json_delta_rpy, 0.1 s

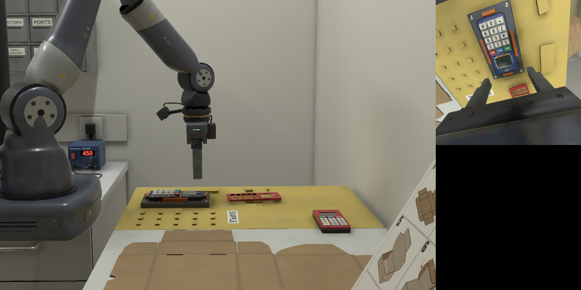R 390 198 81, 1 1 -100, -2 100 1, 78. Base. Camera 436 -1267 393, 0 99 -17, 100 0 -1

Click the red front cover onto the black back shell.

{"arm": {"position": {"x": 27.5, "y": 2.9, "z": -6.5}, "rotation": {"roll": 0.0, "pitch": 0.1, "yaw": 0.7}}}
